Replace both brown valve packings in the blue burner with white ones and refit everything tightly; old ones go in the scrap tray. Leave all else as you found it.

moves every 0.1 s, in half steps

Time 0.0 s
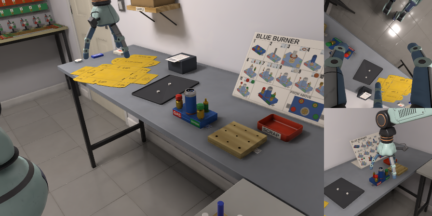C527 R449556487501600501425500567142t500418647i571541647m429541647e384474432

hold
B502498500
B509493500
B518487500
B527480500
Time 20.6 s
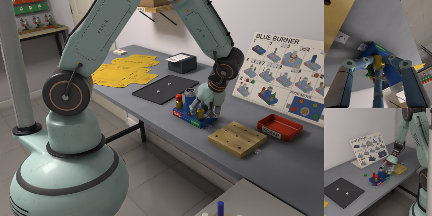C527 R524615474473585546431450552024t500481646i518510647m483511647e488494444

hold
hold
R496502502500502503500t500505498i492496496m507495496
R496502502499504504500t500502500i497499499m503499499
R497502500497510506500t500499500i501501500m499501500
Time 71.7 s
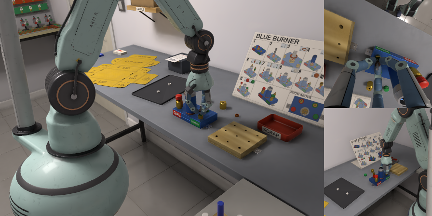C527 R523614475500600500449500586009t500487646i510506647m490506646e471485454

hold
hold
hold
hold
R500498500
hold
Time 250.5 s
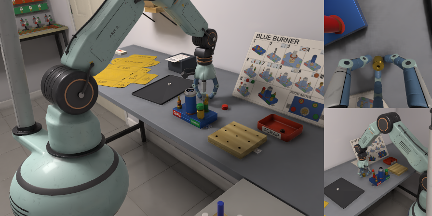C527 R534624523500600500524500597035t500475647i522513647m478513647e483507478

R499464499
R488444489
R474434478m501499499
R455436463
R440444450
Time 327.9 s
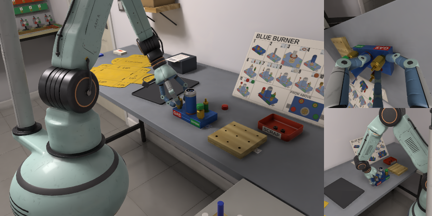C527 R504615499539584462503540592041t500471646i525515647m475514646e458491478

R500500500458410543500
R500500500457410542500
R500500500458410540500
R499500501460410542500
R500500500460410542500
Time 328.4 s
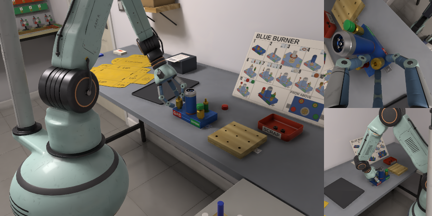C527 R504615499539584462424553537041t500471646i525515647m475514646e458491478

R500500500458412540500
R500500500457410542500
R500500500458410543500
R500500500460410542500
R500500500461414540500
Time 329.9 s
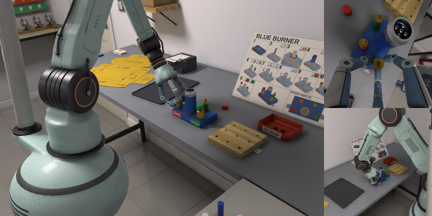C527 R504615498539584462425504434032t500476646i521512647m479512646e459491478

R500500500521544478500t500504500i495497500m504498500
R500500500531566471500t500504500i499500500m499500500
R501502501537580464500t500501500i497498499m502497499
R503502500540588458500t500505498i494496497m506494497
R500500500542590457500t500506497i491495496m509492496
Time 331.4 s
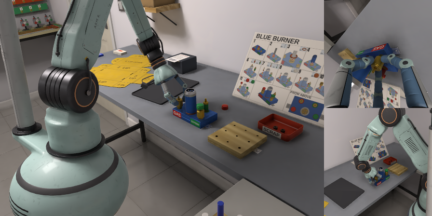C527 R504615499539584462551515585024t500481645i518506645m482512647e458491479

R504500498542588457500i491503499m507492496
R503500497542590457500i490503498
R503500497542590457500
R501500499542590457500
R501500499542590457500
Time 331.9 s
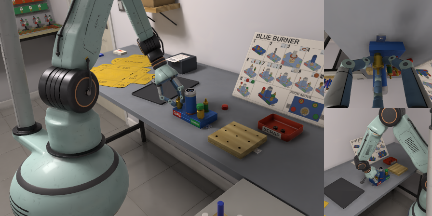C527 R504615498539584462592464515024t500481645i515512646m481511647e459491478

R501500499542590457500i493496497m508493495
R501502499542590457500
R501504499542590457500
R501504499542590457500
R503502497537584461500i492494496m506495497
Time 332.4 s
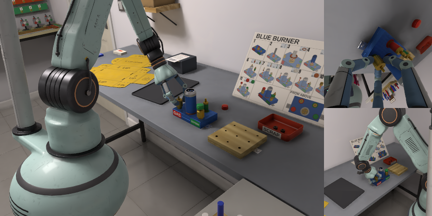C527 R504615499539584462557446438024t500481645i517512647m483510645e458491478

R503502497524554475500
R503500497508520489500m505498499
hold
hold
R501502499497496500500t500504499i493496497m504499499
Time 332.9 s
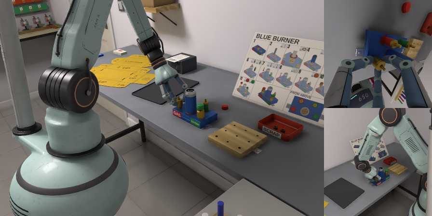C527 R504615499539584462525451416024t500480646i518511648m483509645e459491478

R500502500496494502500t500501500i498498499m501500500
R500500500493490504500t500499500i501500500m499500500
R500500500492484509500t500496500i503501500m497501500
R500502500486470514500t500495500i504502500m496502500
R500500500479454519500t500492500i507503498m493504500
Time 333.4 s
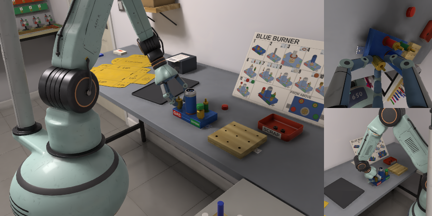C527 R504615499539584462536448422029t500478646i520513648m481510646e459491479

R500500500469434529500t500495501i505502499m495504501
R500500500463418539500i503501499
R500500500460412542500
R500500500458410543500
R500500500460412542500
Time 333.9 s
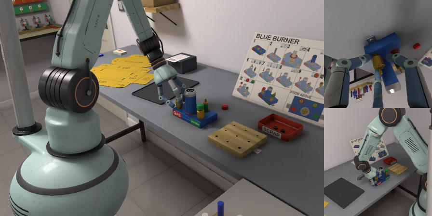C527 R504615499539584462586452483041t500472647i525515647m476514646e458491479

R500500500457410542500
R500500500458412540500m499500500
R500500500458408543500
R500500500458410543500
R500500500460412542500
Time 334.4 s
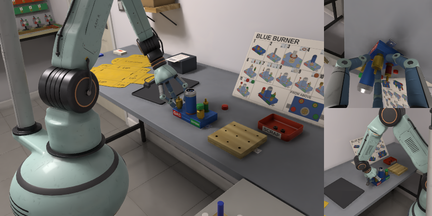C527 R504615499539584462574496568041t500472647i525515647m475514647e459491478

R500500500457410542500
R500500500458410540500
R500500500460412542500
R500500500458410543500
R500500500458412540500
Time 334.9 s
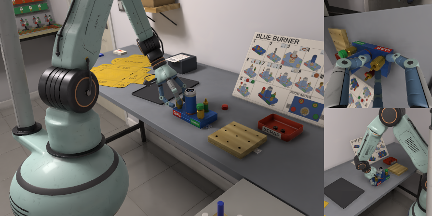C527 R504615499539584462484547587041t500472647i525515647m475514647e459491478

R500500500458410540500
R500500500458410543500
R500500500458410543500
R500500500458412540500
R500500500458410540500
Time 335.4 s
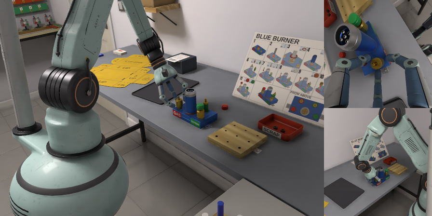C527 R504615499539584462419551529041t500472647i525515647m475514647e459491479

R500500500460410542500
R500500500460412542500
R500500500457410542500
R500500500460416539500
R500500500476448525500
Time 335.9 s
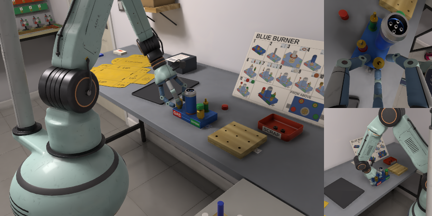C527 R504615499539583462423507436041t500472647i525515647m475514647e459491479

hold
hold
R500500500500500500500
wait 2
R500500500501502499500t500505500i496497500m504498500
R501500499501504499500
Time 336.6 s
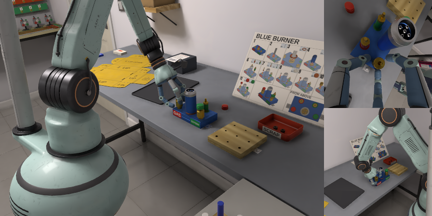C527 R504615499539584462429501430041t500472647i525515647m475514647e458491479

R501500499504510496500t500505500i496497500m504498500
R501500499507516493500t500505500i496498500m504498500
R500500500514530486500t500505500i496498500m504498500
R500500500521544478500t500505500i496498500m504498500
R500500500529564470500t500500499i495497500m500499500
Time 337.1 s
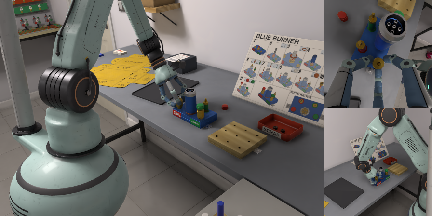C527 R504615498539584462418513444028t500479647i519511647m480512647e459491478

R501500499539582462500t500502499i499500499m501498499
R501500499542588460500t500506498i496498498m505495498
R500500500542590457500t500510496i493496496m510492495
R500502500540590458500
R500500500540590458500t500509497
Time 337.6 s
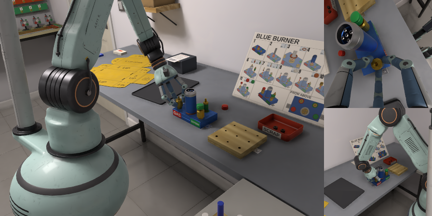C527 R504615498539584462421552533025t500479647i516509645m482512646e459491478

R500498500542590457500t500508497i496498499m506493497
R499498501540588458500t500507497i497498499m504494498
R500500500542590457500
R500502500542590457500m503497499
R500502500542590457500i494498499m504497499
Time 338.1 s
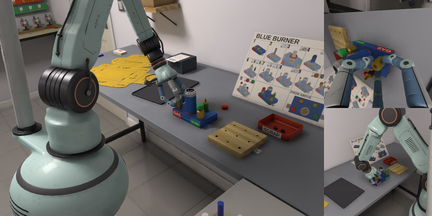C527 R504615498539584462498542591024t500480647i518509645m482510646e459491478

R501502501540590458500t500508497m506497498
R503502500540590458500i492499498m507495496
R504502498542588457500m508494495
R504502498542590457500i491501498m508492495
R504500498540588458500i491503498
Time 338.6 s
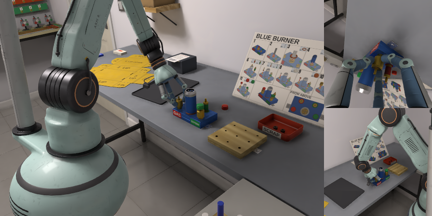C527 R504615499539584462576494565024t500482646i519506645m482513647e459491479

R503500497542590457500
R501500499542590457500
R501500499542592457500
R503500500542590457500
R504502498540590455500t500505498i493496497m508491495
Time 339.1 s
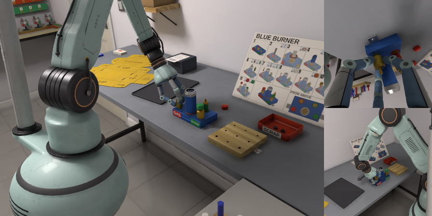C527 R504615498538584462588454488024t500482646i517511646m482512647e459491478

R503504497540590455500
R503504497542590457500
R506502497537582461500i491496496m508496497
R506502497523554473500m507499498
R504502496
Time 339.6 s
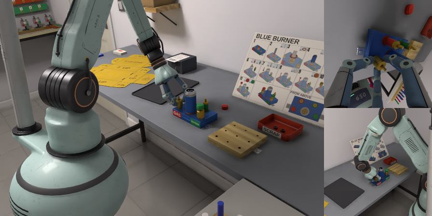C527 R504615499539584462527450418023t500482646i519511647m483507645e459491479

Ri489495495m506501498
hold
Rt500504499i492497496m505501499
R504500496499498501500t500501500i497499499m502500500
R503500497497496503500t500499500i501501500m499500500
R503500497494490503500t500497500i503502500m497501500
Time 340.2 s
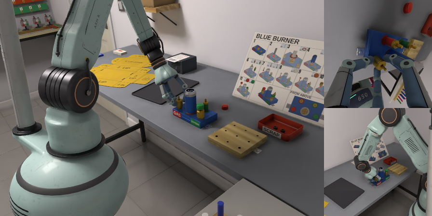C527 R504615499539584462528450418026t500480646i521512648m482508645e459491478

R501502499492482506500t500495500i504503500m496503500
R501502499485470513500t500491500i505503499m493506501
R501500499478454520500t500491500i503502499
R500500500471434530500t500495500m497504501
R500500500463418539500m499502501
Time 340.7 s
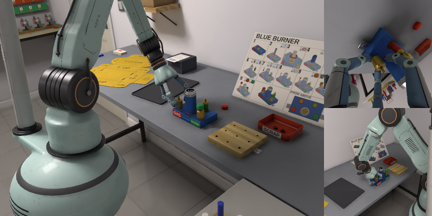C527 R504615499539584462567446449042t500471646i525514647m476514646e459491479

R500500500458412543500
R500500500460412542500
R500500500460410542500
R500500500458410540500
R500500500458410540500
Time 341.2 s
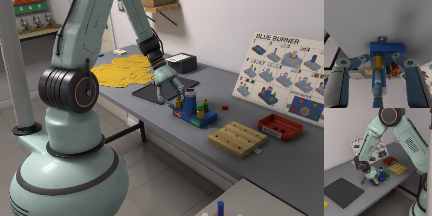C527 R504615499539584462591470529042t500471646i525514647m475514647e459491479

R500500500458410543500
R500500500458410543500
R500500500457410542500
R500500500457410542500
R500500500458410543500
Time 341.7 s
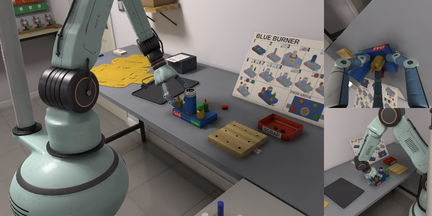C527 R504615499539584462529528591042t500471646i525514647m475514647e459491479

R500500500458410543500
R500500500458412540500
R500500500458410540500
R500500500460410542500
R500500500460412542500
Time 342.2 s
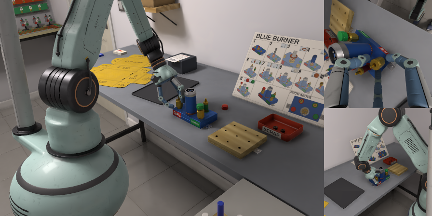C527 R504615498539584462443555561042t500471646i525514647m475514647e459491479

R500500500460412542500
R500500500457410542500
R500500500457410542500
R500500500460410542500
R500500500460410542500
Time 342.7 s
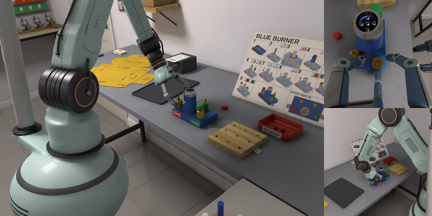C527 R504615499539584462409531474042t500471646i525514647m475514647e459491479

R500500500460410542500
R500500500460416539500
R500500500475448523500
R500500500492482509500
R500500500
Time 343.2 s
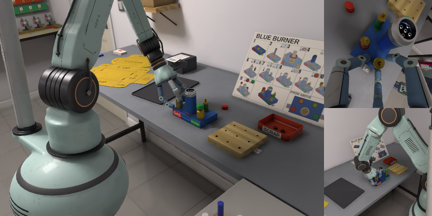C527 R504615498539584462429501429042t500471646i525514647m475514647e459491479

hold
Rt500504501i495498500m504497500
R500500500501502499500
R501500499503504497500t500504500i495497500m505497500
R501500499504508496500t500506500i496497500m505498500
R501500499507516493500t500506500i496497500m505498500
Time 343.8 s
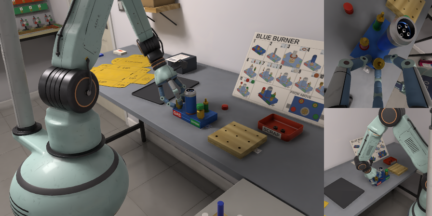C527 R504615498540584462428503431032t500475647i521512647m479512647e459491479

R500500500512530487500t500505500i495497500m501500500
R500500500521546478500t500506500i495497500
R501500499529564470500t500503498i496498498m505496497
R501500499537580461500t500506497i493496496m509492496
R500500500540588458500t500505497i495498497m507492497
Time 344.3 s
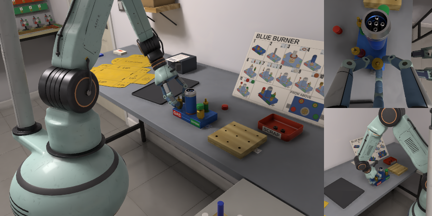C527 R504615498539584462409529470026t500479647i517510647m481514647e459491479

R501500501542590460500t500506497m506491497
R503500500542590457500t500507497m506490497
R501500499542590457500t500508497i495499498
R499500499540590458500t500508497i494497498m507493497
R499500499542592457500t500506498i496498499m505496498
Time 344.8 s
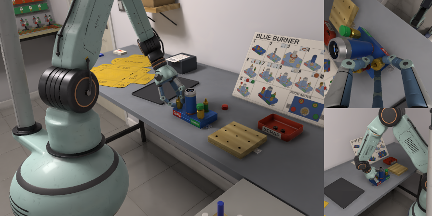C527 R504615498539584462438554557024t500479647i517510646m482509646e459491479

R500500500542590457500m505497498
R500500500542590457500t500506497
R500502500542590457500t500507497i494499498m506496497
R503502500542590457500t500507497i492499498m507495497
R503502500540590458500m508493495
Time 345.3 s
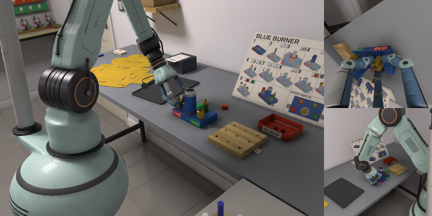C527 R504615498539584462524530592024t500481646i518507645m482511647e459491479

R503502500542590457500i491502498
R504502498542590457500
R503500497542590457500i490503498m508491495
R503500497542592457500
R501500499542590457500
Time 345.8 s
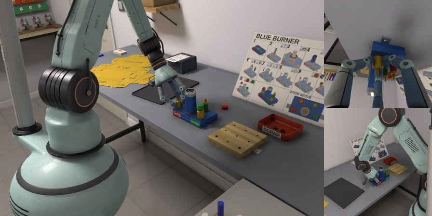C527 R504615498539584462590474534024t500482646i517511646m481511647e459491479

R501500499542590457500
R501502499540590458500i493496497m509492495
R501502499540590458500
R504502498540590455500
R504502498540590455500t500504499i491495495m509496496
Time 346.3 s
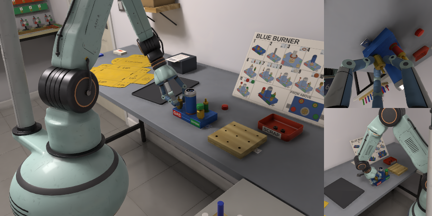C527 R504615498539584462564446446023t500482645i518512647m482507646e459491479

R504502498539584460500
R506502497525554474500i490495495m508500498
R504502496508520489500
hold
hold
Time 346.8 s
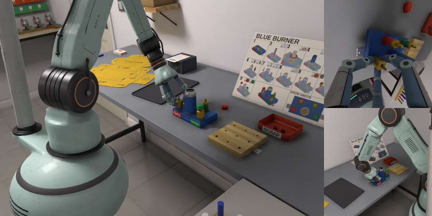C527 R504615499539584462525451417023t500481646i520511648m484508645e459491479

R503502497497498500500t500504499i491496496m505500499
R503502497496494502500t500501500i497499499m502500500
R504502498494490503500t500499500i501501500m499500500
R501500499493484507500t500497500i503502500m497501500
R501502499486470514500t500495500i504502500m496503500
